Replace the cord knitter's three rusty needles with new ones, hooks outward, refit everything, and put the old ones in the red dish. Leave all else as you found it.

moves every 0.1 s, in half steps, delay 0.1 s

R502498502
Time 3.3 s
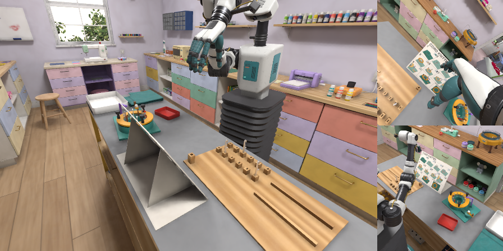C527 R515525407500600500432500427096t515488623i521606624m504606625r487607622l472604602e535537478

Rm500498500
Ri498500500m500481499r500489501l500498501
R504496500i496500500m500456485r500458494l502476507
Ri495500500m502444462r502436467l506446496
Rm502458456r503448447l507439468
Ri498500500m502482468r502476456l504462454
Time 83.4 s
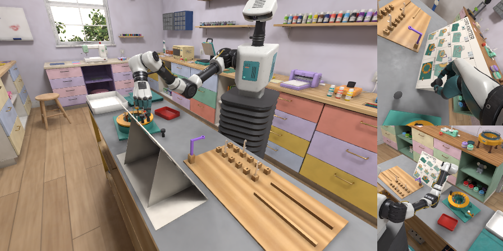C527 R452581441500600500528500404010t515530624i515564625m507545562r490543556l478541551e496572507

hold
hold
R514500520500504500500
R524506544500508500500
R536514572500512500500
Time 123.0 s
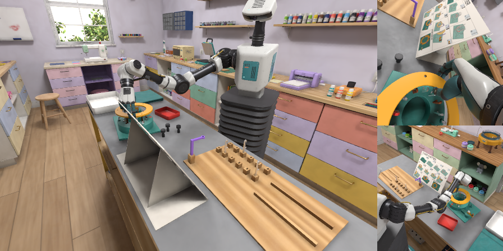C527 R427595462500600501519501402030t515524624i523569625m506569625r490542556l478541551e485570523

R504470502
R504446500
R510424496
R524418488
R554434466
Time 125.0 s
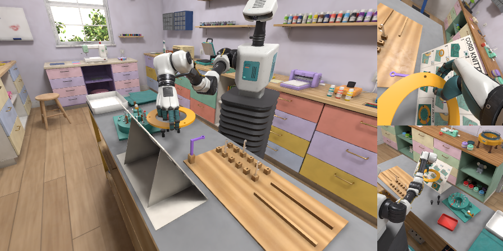C527 R485576399501600503515502401030t515524624i524568625m507569625r490543556l478541551e522558479

hold
hold
B500501501
B503507509
B507519523
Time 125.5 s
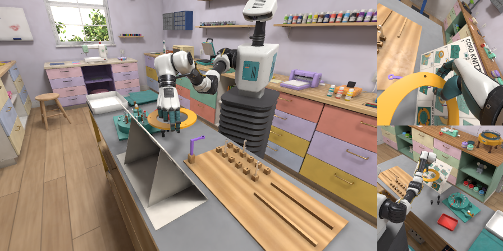C527 R485576398501600502515502401030t515524624i524569625m507569625r490543556l478541551e523559478

R508496496502502502500 B512532539
B515543552
B518552563
B519557569
B519558571
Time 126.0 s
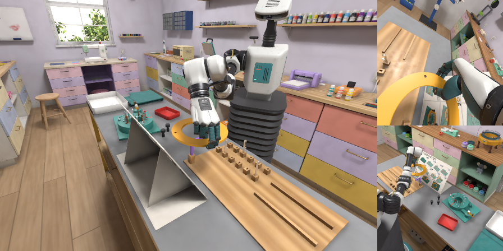C527 R527577363500600502532502405030t515524624i524569625m507569625r490543556l478541551e554559445

B518555567
B516549560
B513540549
R496496506 B510528535
B506515518
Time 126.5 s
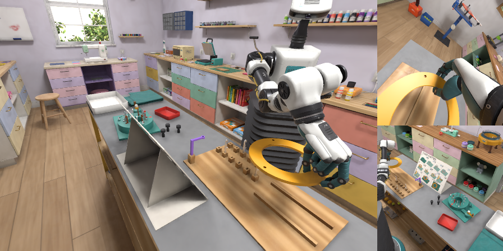C527 R585576331499600502552503414030t515524624i524569625m507569625r490543556l478541551e589559419

hold
R492496506500500498500
hold
hold
hold
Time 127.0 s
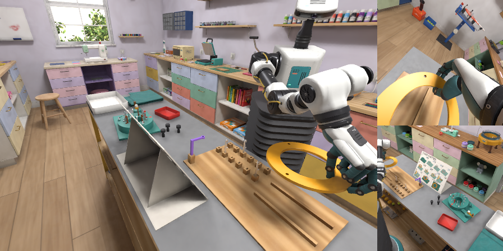C527 R588576330500600502553502415030t516524624i524569625m507569625r490543556l478541551e590559418

hold
hold
hold
hold
hold
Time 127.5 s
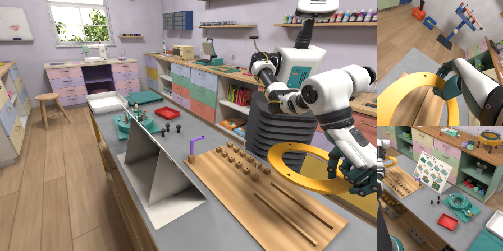C527 R589577329500600502553502415030t516524624i524569625m507569625r490543556l478541551e591559418

R502518502
R502546502
R500582504
R498600504
R498606504
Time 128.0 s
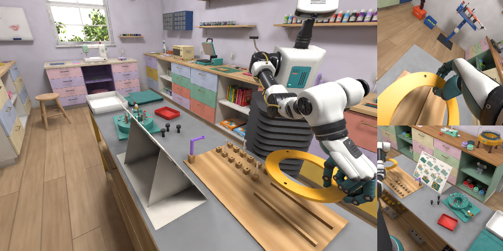C527 R588593330500600502553502415030t516524624i524569625m507569625r490543556l478541551e591567421

R500592502
R500570504
R502546504
R502522504
hold
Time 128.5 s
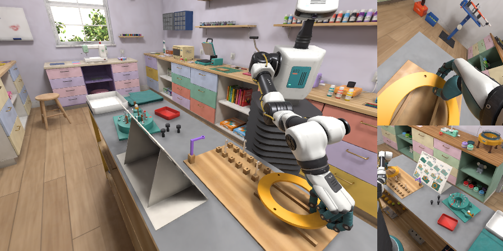C527 R588610330500600502553502415030t516524624i524569625m507569625r490543556l478541551e591574424

hold
hold
hold
R502508500
R502522500
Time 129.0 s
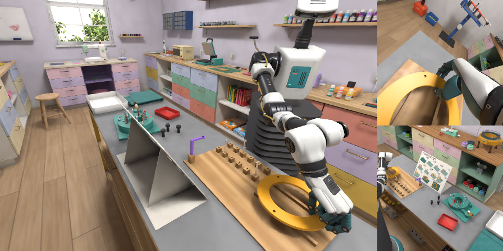C527 R588611330500600502553502415030t516524624i524569625m507569625r490543556l478541551e591574424

R502526500
R502520502502502502500
R502514502t503532488m499487496
R504510502
hold
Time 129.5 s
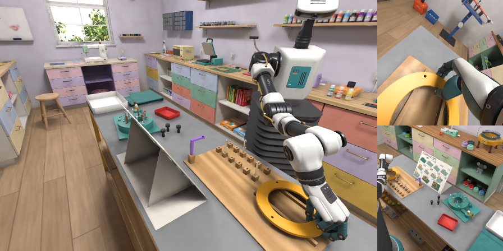C527 R588618329499600503552503415030t516524624i524569625m506569625r490543556l478541551e591574424

R502498502
hold
hold
hold
hold
R502496504500500500500t501517496i499492498m500493498
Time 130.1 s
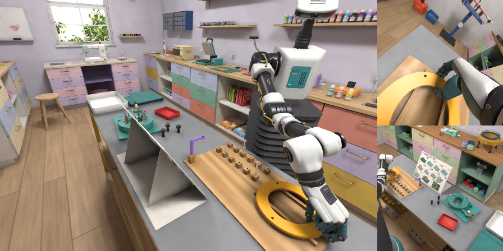C527 R588618329499600503553503415030t516524624i524569625m506569625r490543556l478541551e591574424

Rt500499500i500499500m500499500
Rt500498500i500502500m500502500
Rt500497500i500505500m500504500
Rt500493499i500509500m500509500r500499502l500499501
Rr500497503l501497503
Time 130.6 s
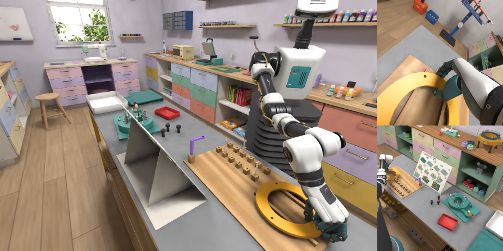C527 R588618330499600503553503415040t515519624i524574625m506574625r490542556l478541551e591575425

Rt500496500i499503500m500504500r500498506l500498505
Rr500499504
Rt500501500r500500503l500500502
Rt500501500r500500502l500501503
Rr500500502
Rr500500502
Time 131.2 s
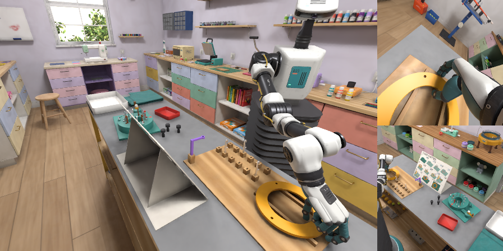C527 R588618330499600503553503415047t515516624i523577625m506578625r490540563l478540558e591575425

Rr500500502l501500501
R502486502r500500502
R502464502r500500502
R502438502l500499501
R502418502
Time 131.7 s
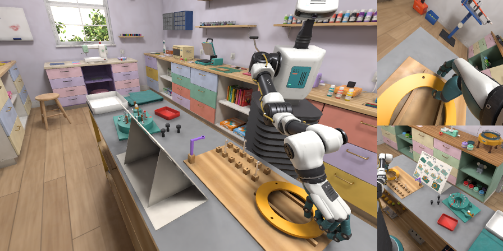C527 R588609329499600503552503415047t515516624i523577625m506578625r490540566l479539559e591574424

R502406502
R502402502
R502404502
R504406502
R504416502
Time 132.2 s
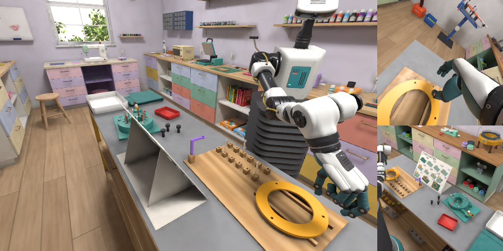C527 R588587329499600502552503415047t515516624i523577625m506578625r490540566l478539559e591564420

R502434502
R502458502
R502480502
hold
hold
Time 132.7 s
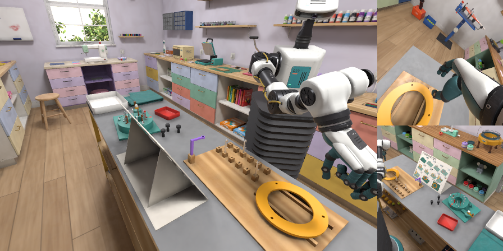C527 R588578329499600503552503415047t515516624i523577625m506578625r490540566l478539559e590559418

Ri500502500m500499500
Rt500494501i499509501m499490497
Rt500484501i496519501m499474480
Rt500476499i495523499m499468460
Rt500478498i494519497m500479460
Rm500493473
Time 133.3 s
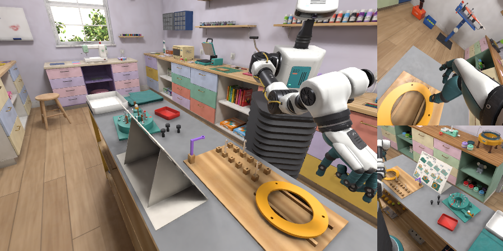C527 R588578329499600503553503415068t515491624i518603624m505545584r490540566l478539559e590559418

Ri497504499m501498490
Rm501499494
Rm501499496
hold
B500498496
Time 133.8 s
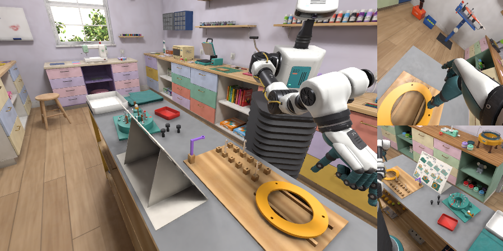C527 R588578329499600503552503415072t515488623i516606624m506543575r490540566l478539559e590559418

Rm500500499 B499493485
B497486470
B494479454
B493473442
B492469433
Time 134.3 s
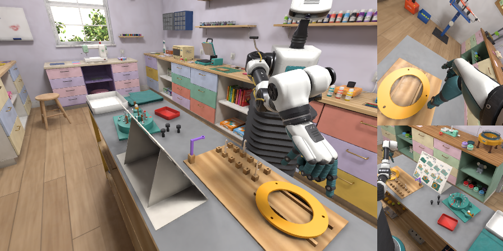C527 R553578343499600503539503408072t515488623i516606624m506543574r490540566l478539559e572559428

B491467429
B491468431
B492469435
B493474445
B495480456
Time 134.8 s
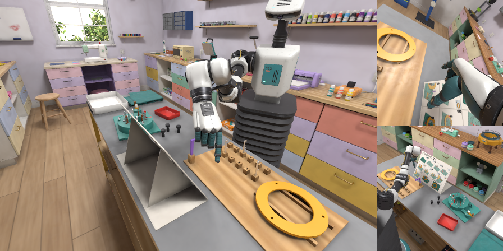C527 R504578374501600503516503401072t515488623i516606624m506543574r490540566l478539559e542559454

B497487471
B499494488
hold
hold
hold
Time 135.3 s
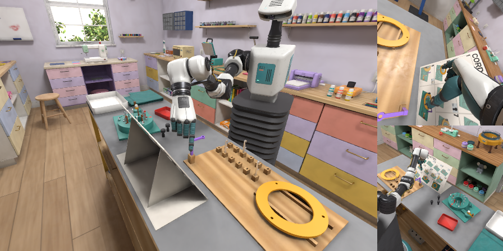C527 R498578379500600503513503401072t515488623i516606624m506543574r490540566l478539559e536559460

hold
hold
hold
hold
hold
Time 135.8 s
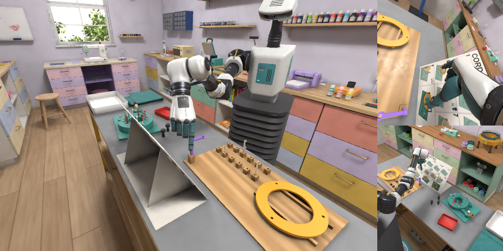C527 R498578380500600503513503401072t515488623i516606624m506543574r490540566l478539559e536559460

R504470502t500511501i500489501
R502444502
R502418502t500514501i500485501
R502410504500502500500t500512500i500486500
R492408514500510500500t500513500i500486500
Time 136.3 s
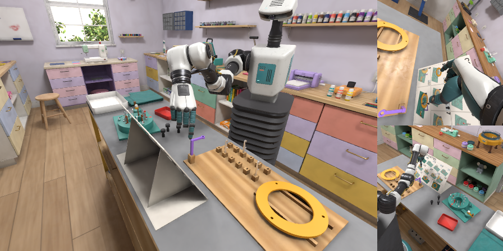C527 R497563380500600503513502401048t515503625i516588625m506543574r490540566l478539559e535550458

R478420532500520500500t500513500i500488500
R450444560498542500500t500512500i500488500
R428472586498560500500t500510500i500488500
R418492598498568500500t500509500i500489500
R416496600498570502500t500509500i500489500
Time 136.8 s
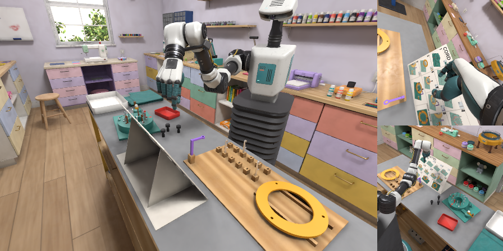C527 R483552396501600500472501404021t515520625i516569625m506543574r490540566l478539559e529554462

R418498602498572502500t500510500i500496500
R418498602498572502500t500510500i500495500
R418498600500570502500t500503499i500495499
R416498602500572504500t501511496i502485495m500500498r500500498l501501498
R414498602500572504500t500504499i500496499m499500500r500500499l501500500
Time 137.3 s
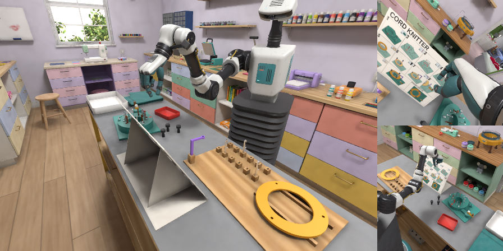C527 R460552423499600498420498440003t515532623i516558624m506543574r490540566l479539559e520563472

R414496602500572504500t501514496i502490496m500500498r500500498l500500499
R416496600502572502500t502520492i503485493m500500497r500500497l500500497
R418498600502572504500t500498501i500502501m500500501r500500501l500500501
R416498600502572504500t500498501i499502501m500500497r500501498l500501498
R416498598502570504500t499493503i497507503m500500503r500500502l500500502
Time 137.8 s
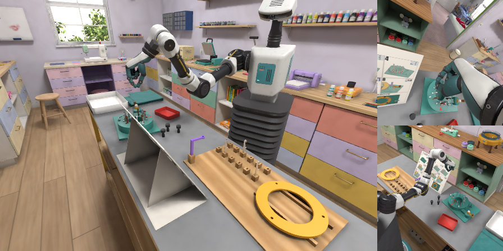C527 R437552450496600500400496502000t516539622i518554623m506543572r490540564l479539558e509561481

R418496598502570504500t499494502i498507502r500500502l500500502
R420502596502568504500m500500502r500500502
R436518576502554504500m500500501r500500501
R456538554502540502500
R478554528502522502500
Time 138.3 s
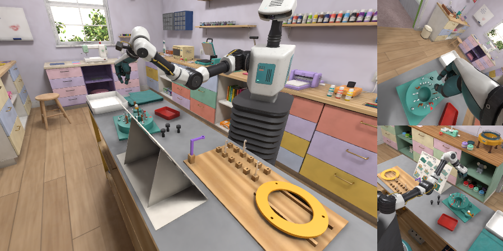C527 R417557472495600503416494554004t515533624i516560625m506543574r490540566l478539560e502553488

R492564514
R500568504500502502500
R504566502
R504568500500500500500
R504568500
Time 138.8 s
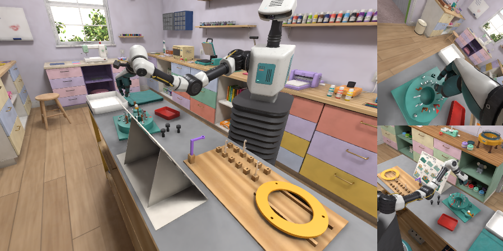C527 R417576473494600504418493556004t515533624i516560625m506543574r490540566l478539560e503565493

R504568500
R504564500
R504556502
R502544502
R502526502
